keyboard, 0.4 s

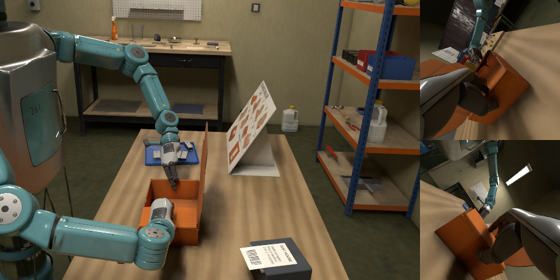R -85 579 846, 22 73 65, -11 -65 76, 34, tips 15 14 124, 15 81 125, 6 43 74. L -92 606 1086, 26 94 -24, -4 26 97, 0, tips 15 -35 124, 17 -53 126, 7 -45 62. Base. Camera 657, 1 38 93, 100 -4 0

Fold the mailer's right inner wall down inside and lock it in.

R> a7 f2 w9 x6 index 0 -12 1
